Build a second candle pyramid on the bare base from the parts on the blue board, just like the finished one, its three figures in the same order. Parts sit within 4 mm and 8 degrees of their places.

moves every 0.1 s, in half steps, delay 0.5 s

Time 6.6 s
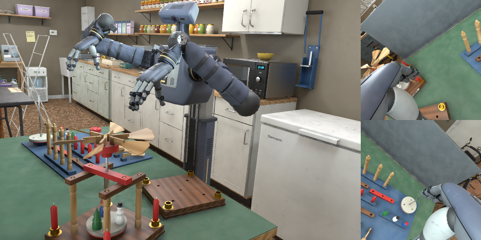C514 R399534581500600500426500433096t515488623i521606624m504606625r487607622l472604602e379507666 L477551492500600500574500567096t515512623i521394624m504394625r487393622l472396602e559550516

hold
B500500502
B500500507
B500500514
B500500521
R502500498 L502500498 B500500528
B500500535
L502500500 B500500541
L502500500 B500500547
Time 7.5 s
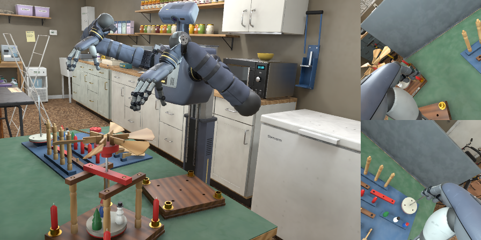C514 R400534579500600500427500432096t515488623i521606624m504606625r487607622l472604602e379507663 L480551491500600500573500568096t515512623i521394624m504394625r487393622l472396602e562550517

B500500552
R502498498 L502500500 B500500557
L502500500 B500500562
B500500567
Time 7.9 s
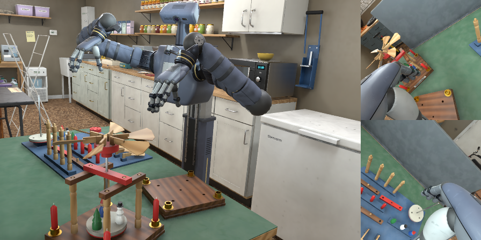C514 R408534568500600500435500424096t515488623i521606624m504606625r487607622l472604602e378507649 L496551489500600500565500576096t515512623i521394624m504394625r487393622l472396602e575550523

L502500500 B500500570
B500500573
B500500577
L502498502 B500500580
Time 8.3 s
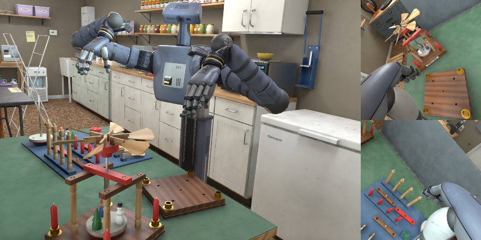C514 R423534551500600500449500414096t515488623i521606624m504606625r487607622l472604602e379507626 L523551489500600500551500586096t515512623i521394624m504394625r487393622l472396602e596550537

R502500500 B500500581
B500500582
L500500500 B500500583
B500500583
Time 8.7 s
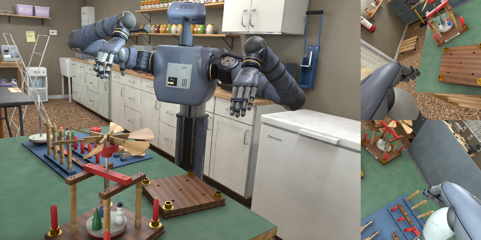C514 R446534534500600500469500405096t515488623i521606624m504606625r487607622l472604602e386507597 L558551497500600500531500595096t515512623i521394624m504394625r487393622l472396602e618550559

B500500582
B500500581
B500500579
B500500577
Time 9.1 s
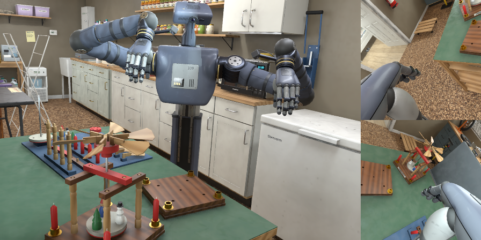C514 R477534522500600500494500400096t515488623i521606624m504606625r487607622l472604602e402507568 L594551514500600500506500600096t515512623i521394624m504394625r487393622l472396602e636550589

B500500574
B500500571
B500500567
R498500500 B500500562
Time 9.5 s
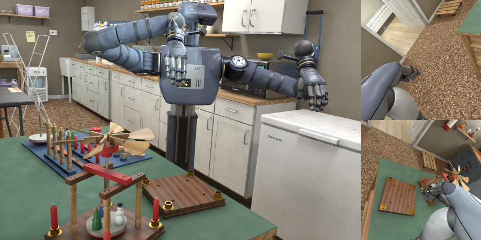C514 R508534518500600500519500402096t515488623i521606624m504606625r487607622l472604602e425507544 L624551539500600500481500598096t515512623i521394624m504394625r487393622l472396602e646550623

B500500557
B500500552
B500500547
R498500500 L498500498 B500500541
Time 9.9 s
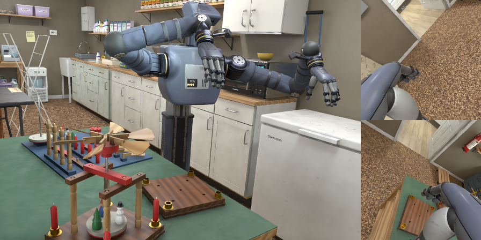C514 R536534521500600500540500408096t515488623i521606624m504606625r487607622l472604602e449507528 L645551567500600500460500592096t515512623i521394624m504394625r487393622l472396602e647550653

B500500535
R496500499 B500500528
B500500521
B500500514
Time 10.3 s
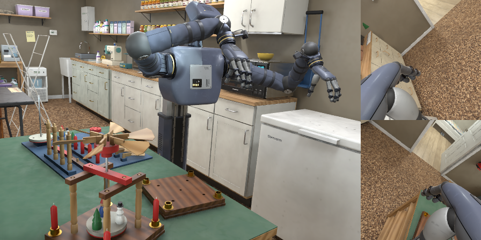C514 R556534527500600500555500416096t515488623i521606624m504606625r487607622l472604602e469507520 L655551590500600500445500584096t515512623i521394624m504394625r487393622l472396602e644550676

L496498497 B500500507
hold
L498500498 B498500500
B497500500
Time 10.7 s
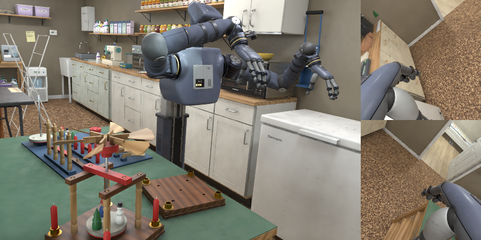C514 R566534531500600500562500422096t515488623i521606624m504606625r487607622l472604602e480507517 L660551603500600500438500578096t515512623i521394624m504394625r487393622l472396602e641550688

R498498502 B495500500
B494500500
B492500499
B491500499
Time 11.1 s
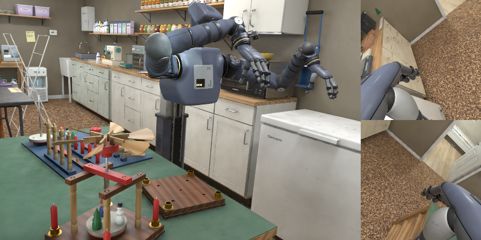C514 R568534532500600500563500422096t515488623i521606624m504606625r487607622l472604602e481507517 L660551605500600500437500578096t515512623i521394624m504394625r487393622l472396602e640550689

B491500500
B491500500
B490500500
B490500500
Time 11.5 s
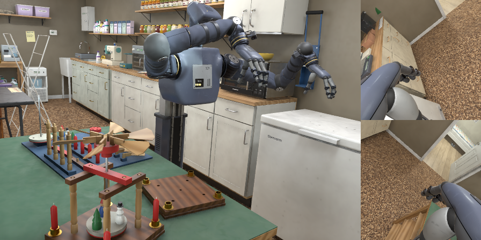C514 R566534534500600500563500422096t515488623i521606624m504606625r487607622l472604602e480507519 L658551607500600500437500578096t515512623i521394624m504394625r487393622l472396602e639550691

B490500500
B491500500
B492500500
B494500500
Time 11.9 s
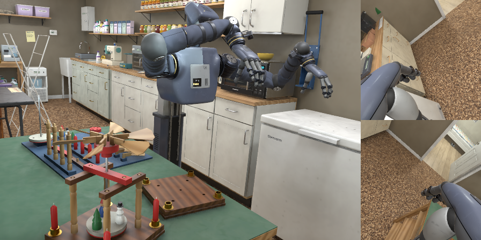C514 R563534537500600500563500422096t515488623i521606624m504606625r487607622l472604602e477507522 L656551610500600500437500578096t515512623i521394624m504394625r487393622l472396602e636550694

B495500500
B496500500
hold
hold
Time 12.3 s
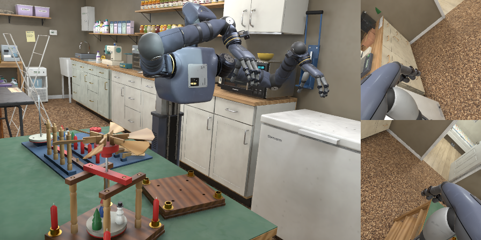C514 R560534541500600500563500422096t515488623i521606624m504606625r487607622l472604602e474507525 L653551614500600500437500578096t515512623i521394624m504394625r487393622l472396602e633550697

hold
hold
hold
hold
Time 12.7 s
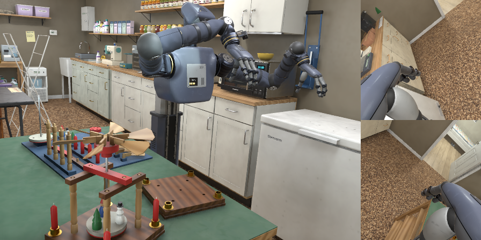C514 R559534542500600500563500422096t515488623i521606624m504606625r487607622l472604602e473507526 L652551615500600500437500578096t515512623i521394624m504394625r487393622l472396602e632550699

hold
hold
hold
hold
hold
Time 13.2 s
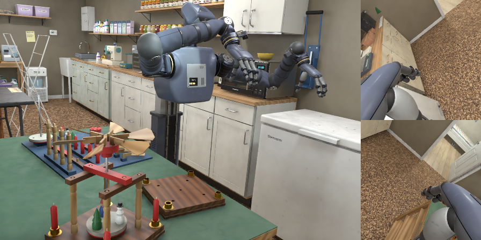C514 R559534542500600500563500422096t515488623i521606624m504606625r487607622l472604602e473507526 L652551615500600500437500578096t515512623i521394624m504394625r487393622l472396602e632550699

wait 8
B500500497
B500500490
B500500482
B500500475
R498500498 L498500498 B499500465
B498500455
R494500499 L496498497 B498500449
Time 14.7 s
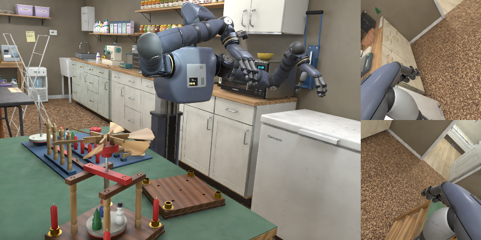C514 R559534542500600500563500422096t515488623i521606624m504606625r487607622l472604602e472507527 L652551614500600500437500578096t515512623i521394624m504394625r487393622l472396602e633550697

B500500448
B501500444
L502502498 B501500439
L500502498 B501500434
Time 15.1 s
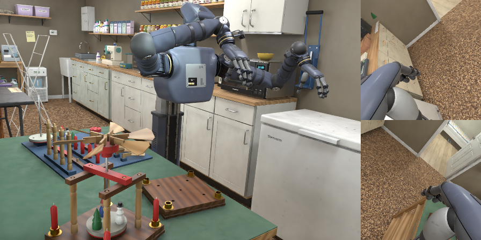C514 R550534537500600500556500417096t515488623i521606624m504606625r487607622l472604602e460507530 L649551602500600500444500583096t515512623i521394624m504394625r487393622l472396602e636550684

B501500429
B500500425
R496498501 B500500423
B500500421
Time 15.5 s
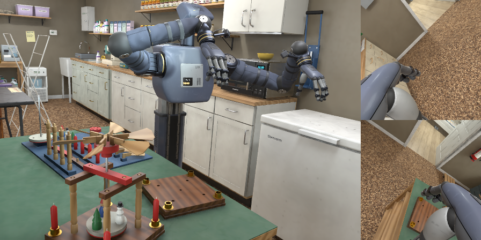C514 R528534531500600500541500409096t515488623i521606624m504606625r487607622l472604602e438507539 L637551578500600500459500591096t515512623i521394624m504394625r487393622l472396602e639550660

L500500500 B500500419
R500500500 B500500417
B500500417
B500500418
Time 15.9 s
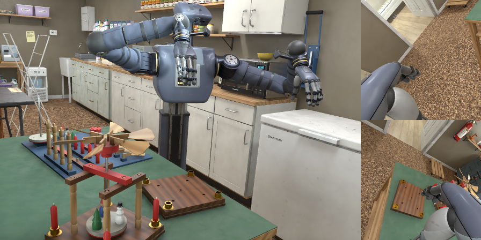C514 R500534528500600500520500402096t515488623i521606624m504606625r487607622l472604602e414507556 L616551549500600500480500598096t515512623i521394624m504394625r487393622l472396602e637550628

B500500420
B500500422
B500500424
B500500427
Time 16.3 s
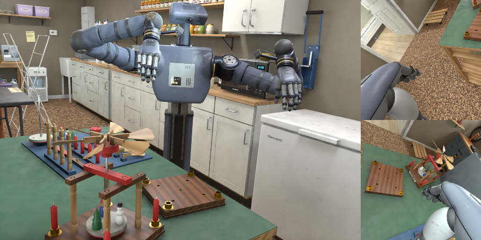C514 R468534532500600500495500400096t515488623i521606624m504606625r487607622l472604602e392507581 L586551524500600500505500600096t515512623i521394624m504394625r487393622l472396602e626550595

B500500432
B500500436
B500500441
B500500447
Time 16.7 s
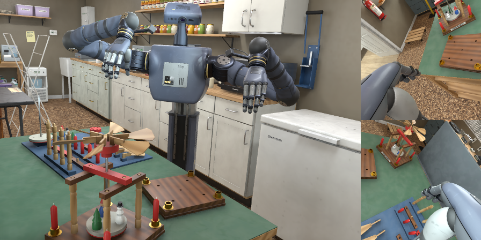C514 R439534543500600500471500404096t515488623i521606624m504606625r487607622l472604602e377507610 L551551507500600500529500596096t515512623i521394624m504394625r487393622l472396602e608550566

R502500498 L502500500 B500500453
B500500459
B500500465
L502498500 B500500473
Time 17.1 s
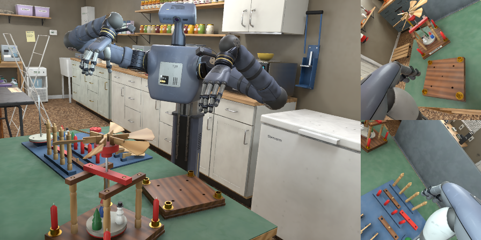C514 R417534559500600500452500413096t515488623i521606624m504606625r487607622l472604602e371507636 L519551500500600500548500587096t515512623i521394624m504394625r487393622l472396602e588550547

L504498501 B500500480
B500500487
R504498499
R502500498 L502500498
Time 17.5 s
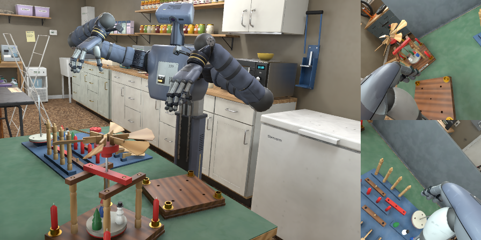C514 R405534571500600500440500420096t515488623i521606624m504606625r487607622l472604602e369507652 L498551499500600500560500580096t515512623i521394624m504394625r487393622l472396602e573550536

hold
R500500500
hold
hold
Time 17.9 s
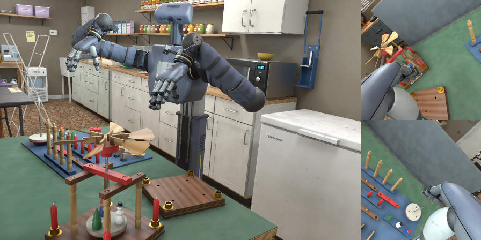C514 R400534577500600500435500424096t515488623i521606624m504606625r487607622l472604602e369507658 L489551499500600500565500576096t515512623i521394624m504394625r487393622l472396602e568550534

hold
Li501500500r500507501l500501501
Li502500500m501500500r500533498l501518507
Lm502500500r501562474l505549500
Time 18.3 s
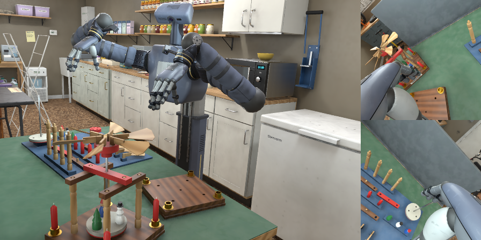C514 R401534576500600500436500424096t515488623i521606624m504606625r487607622l472604602e369507658 L490551499500600500564500576096t515512623i521394624m504394625r487393622l472396602e568550534

Li502500500r502556453l507563474
Lr500531450l505545454
Lr501508471l501517459
Lr501501488l500500479
Lr501500495l501500496
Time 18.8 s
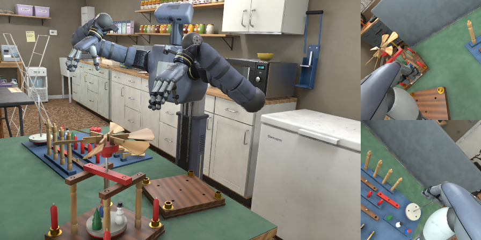C514 R401534576500600500436500424096t515488623i521606624m504606625r487607622l472604602e369507658 L490551499500600500564500577096t515512623i522395624m504394625r488414622l472406607e569550534

L498492502l501500497
L493476503
R497496505 L477462512502500502500l500500498
R488488518 L450454524504500503500l500500499e449474471
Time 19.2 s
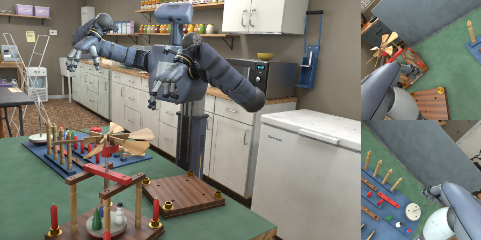C514 R401534576500600500436500424096t515488623i521606624m504606625r487607622l472604602e369507658 L490551499500600500564500577096t515512623i524395624m506394625r490460570l478462564e569550534

R477478534 L423458537503500505500e441462469
R465468550 L404470547505498507500e432466472
R459458561 L393486553507498508500e421474475
R457454567 L391500553507500508500e412490482
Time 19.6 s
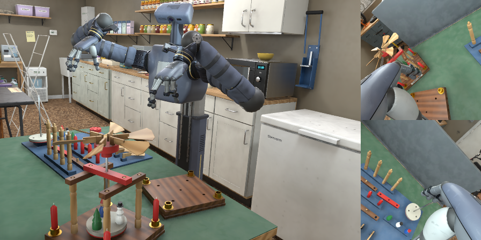C514 R401534576500600500436500424096t515488623i521606624m504606625r487607622l472604602e369507658 L489547499500600500564500577096t515512623i524395624m506394625r490460566l479461560e564549531

R458456565 L391514551506500509500e410508489
R459456561 L394526549506500509500e413518496
R464462554 L396534548508500510500e420522502
R473472541 L398542548508500510500
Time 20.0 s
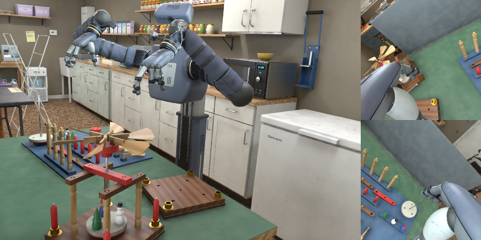C514 R395528585500600500436500424096t515488623i521606624m504606625r487607622l472604602e367506669 L471540508496600504564500577096t515512623i524395624m506394625r490460566l478461559e549542525

R484484525 L400550547508500512500
R494492509 L403554545508500512500
L403556545508500510500
R500500498 L403556545508500510500
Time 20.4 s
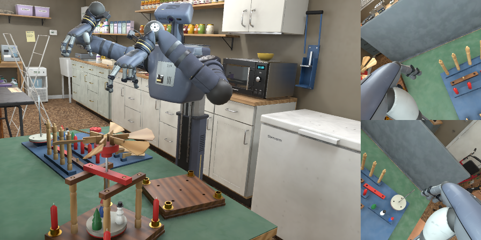C514 R386518599500600500436500424096t515488623i521606624m504606625r487607622l472604602e367507682 L446544520490599509564500577096t515512623i524395624m506394625r490460566l478461559e529544524

L403558545508500512500
L402556547506498511500
L403556545506498511500e439526536
L403556543508498512500
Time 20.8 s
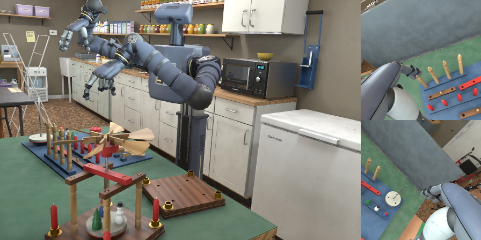C514 R383515603500600500436500424096t515488623i521606624m504606625r487607622l472604602e367507685 L424555531482597515564499577096t515512623i524395624m506394625r490460566l478461559e513552528

L404558541508498510500
L404560541506498509500
L404562541506498509500
L406566540506496509500e441512555
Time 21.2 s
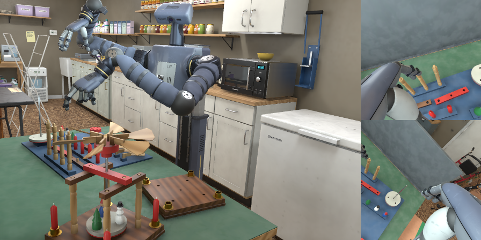C514 R383515603500600500436500424096t515488623i521606624m504606625r487607622l472604602e367507685 L402567541475595521564500577096t515512623i524395624m506394625r490460566l478461559e499558536

L415570537504496509500e448494544
L428572534503498507500e457478532
L448564524e464476525
L468548514501498504500e476486517
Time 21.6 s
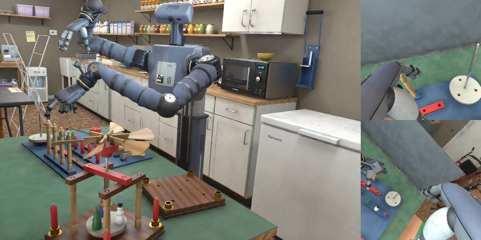C514 R383515603500600500436500424096t515488623i521606624m504606625r487607622l472604602e367507685 L380580551469591526563499578096t515512623i524395624m506394625r490460566l478461559e485563547

L484530507e488490508
L496514501
hold
hold
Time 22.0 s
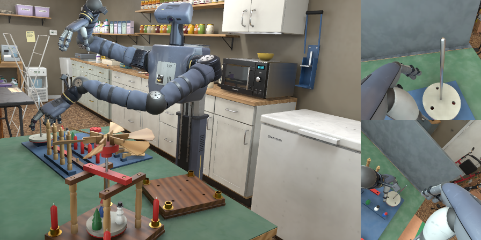C514 R383515603500600500436500424096t515488623i521606624m504606625r487607622l472604602e367507685 L362595560464589529562499578096t515512623i524395624m506394625r490460566l478461559e474560556

hold
L495514503e495498505
L490528508e488492510
L488532510e485488511
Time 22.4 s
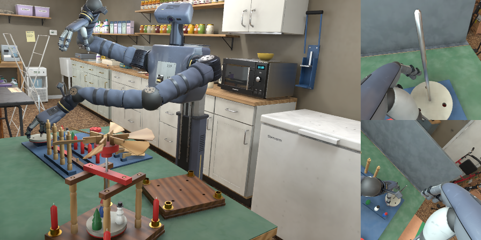C514 R383515603500600500436500424096t515488623i521606624m504606625r487607622l472604602e367507685 L358601561463588529561500579096t515512623i524395624m506394625r490460566l478461559e472559557

L491528506498500500500t500496501i500507501m500504500e485490511
L495516505i500508501m500505500e492494509
Lt500496501i500507501m500505500
Lt500496501i500505500m500505500
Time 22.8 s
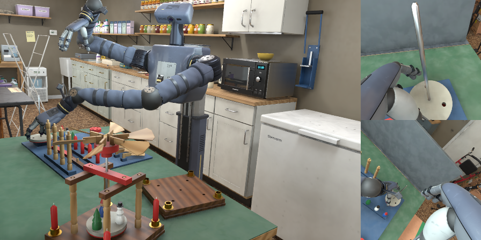C514 R383515603500600500436500424096t515488623i521606624m504606625r487607622l472604602e367507685 L357604562463588529561500579096t515512623i524395624m506394625r490460566l478461559e471558558

Lt500498501i499500500m500505500
Lm500505500
Li500499500m500505500
Lt500492502i500505501m500503500
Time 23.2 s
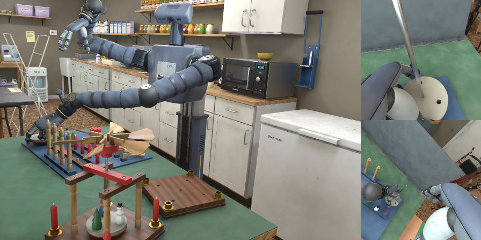C514 R383515603500600500436500424096t515488623i521606624m504606625r487607622l472604602e367507685 L356608563463588528561500579094t515509624i524402625m506398625r490460566l478461559e469556560

Lt500485503i500508501m500505500r500500497l501499498
Lt500479503i500511501m500508500
Lm500509500r500500497l501499497
L500490500r500500497
L500474500r500500497l500500498
L500456498r500500497l500500498e499474485
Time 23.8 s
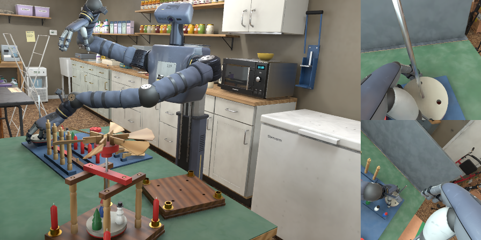C514 R383515603500600500436500424096t515488623i521606624m504606625r487607622l472604602e367507685 L356608563463588529561500579091t515508624i523403625m506402625r490460566l478461559e469556560

L505442497e501458476
L520434494500502500500r500500497l500499498e516456461
L541432488
L573440472500504500500
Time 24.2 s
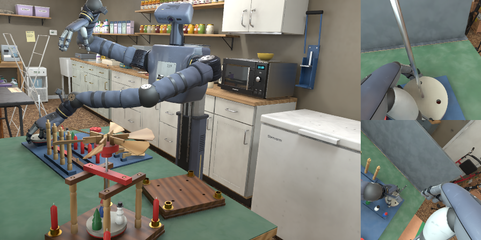C514 R383515603500600500436500424096t515488623i521606624m504606625r487607622l472604602e367507685 L356606564463588528561500579088t515506625i524403625m506402625r490460562l479460556e469555559

L600450462500506498500i499510501r500499498l500499498
L614464452500506498500
L615478446500506498500
L611490437500506498500t501483502r499499499
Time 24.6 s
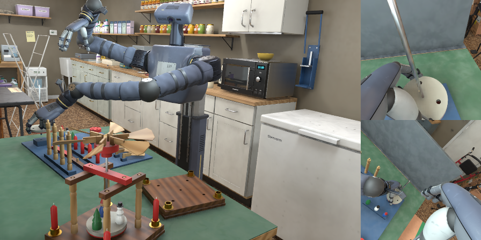C514 R383515603500600500436500424096t515488623i521606624m504606625r487607622l472604602e367507685 L359594562463588528562501579088t515506625i524403625m506402625r490460559l479460554e473547551

L607496430500506498500e616496453
L602500421e614492463
L598504414500504498500e610496474
L593510409e604494483
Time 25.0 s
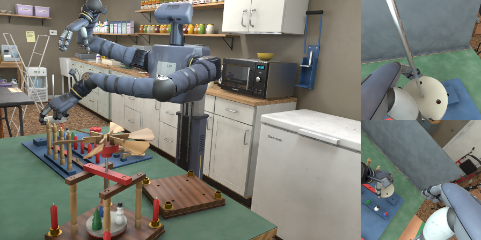C514 R383515603500600500436500423096t515488623i521606624m504606625r487607622l472604602e367507685 L381584553464589529564501577088t515506625i524403625m506402625r490459557l478459552e495546534

L589510408500504500500e598490490
L589508408e591490496
L591504409500502498500e584490501
L594500413500504498500e580490507
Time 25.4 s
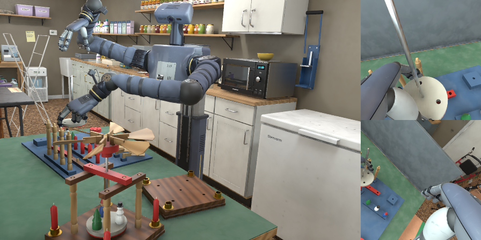C514 R383515603500600500436500424096t515488623i521606624m504606625r487607622l472604602e367507685 L404583537466589530567501575088t515506624i524403625m506402625r490458556l478458551e519545525

L599494418500504500500e580488511
L603488426500506500500e579486514
L606486432498508498500e572486517
L607486437498508498500e567488520
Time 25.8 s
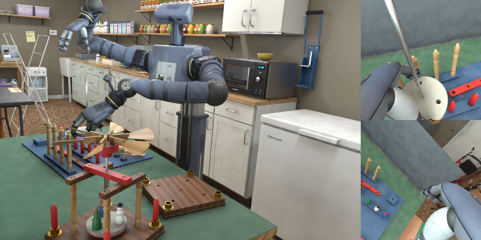C514 R383515603500600500436500424096t515488623i521606624m504606625r487607622l472604602e367507685 L423585517467589531568500573088t515506624i524403625m506402625r490458556l478458551e540543524

L611490439500508500500e561492521
L613494440500508500500e555494522
L614500442500508500500e548496522
L614508444500508498500e537496518
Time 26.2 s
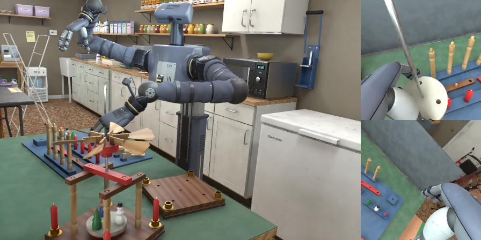C514 R383515603500600500436500424096t515488623i521606624m504606625r487607622l472604602e367507685 L446584499468589532571500570088t515506624i524403625m506402625r490458556l478458551e557540527

L612516444498508498500e529498516
L610526445498506500500t502483503r500499499e522502513
L605538448500506500500
L586552459500506498500
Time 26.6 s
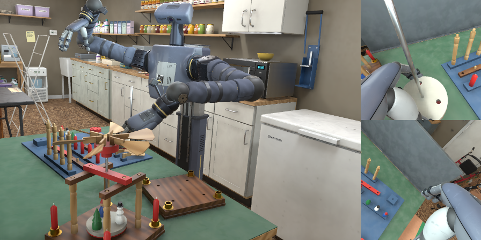C514 R383515603500600500436500424096t515488623i521606624m504606625r487607622l472604602e367507685 L470582485470590533575500566088t515506624i524403625m506402625r490458556l478458551e570539532

L562562468498504498500
L534556483
L511544494
L502524500
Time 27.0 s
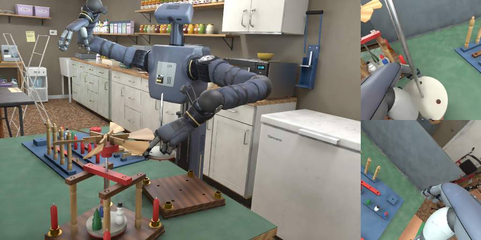C514 R383515603500600500436500424096t515488623i521606624m504606625r487607622l472604602e367507685 L495587473472590534578500562088t515506625i524403625m506402625r490458556l478458551e574539534

hold
hold
Lt500483502r500499500
L500500500500502500500
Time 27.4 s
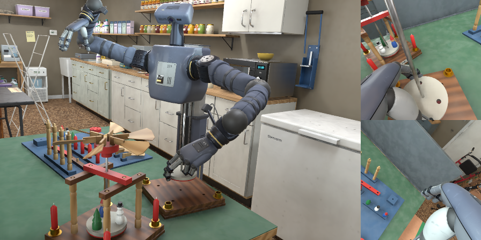C514 R383515603500600500436500424096t515488623i521606624m504606625r487607622l472604602e367507685 L507599467474590535580500560088t516506625i524403625m506403625r490458556l478458551e572544534

L498500502
L497502504500502500500
L499506504
L500508502
